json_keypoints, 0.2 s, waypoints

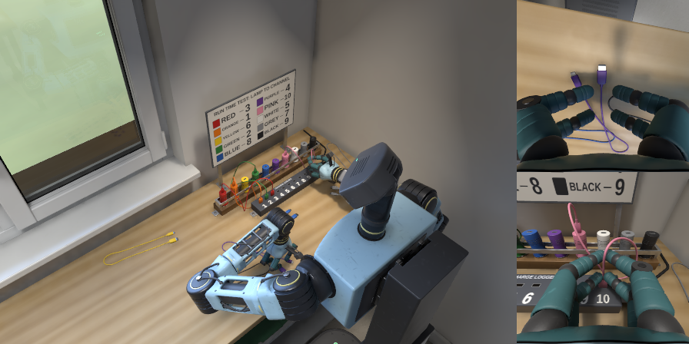R 573 -340 85, 97 1 -26, 1 -100 2, 0, tips 18 -3 132, 19 8 132, -19 9 131, -19 -8 131. L 323 57 40, -1 0 -100, -15 99 0, 20, tips 19 18 109, 19 -18 109, -19 -18 109, -19 18 109. Base. Camera -286 624 1294, 56 -44 -70, -64 -77 -2
{"right": {"points": [457.4, -341.4, 116.1, 573.2, -330.5, 85.3, 573.5, -350.5, 85.7], "thumb": [18.3, -2.8, 131.5], "index": [18.6, 7.6, 132.4], "middle": [-18.6, 8.6, 131.1], "ring": [-18.6, -7.7, 130.8]}, "left": {"points": [323.9, 56.6, 160.0, 320.3, 76.4, 40.0, 326.3, 36.8, 40.0], "thumb": [18.6, 18.3, 109.4], "index": [18.6, -18.0, 109.1], "middle": [-18.6, -18.1, 109.1], "ring": [-18.6, 18.1, 109.1]}, "base": [0.0, 0.0, 0.000]}

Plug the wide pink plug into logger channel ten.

{"right": {"points": [457.4, -341.3, 115.1, 573.3, -330.4, 84.1, 573.6, -350.4, 84.5], "thumb": [18.3, 9.3, 125.3], "index": [18.6, -13.3, 121.4], "middle": [-18.6, -8.3, 122.3], "ring": [-18.6, 7.5, 123.5]}, "left": {"points": [324.1, 55.6, 149.6, 320.4, 75.5, 29.6, 326.1, 35.8, 29.5], "index": [18.6, -18.6, 109.4], "middle": [-18.6, -17.7, 108.9], "ring": [-18.6, 18.1, 109.0]}, "base": [0.0, 0.1, 0.000]}
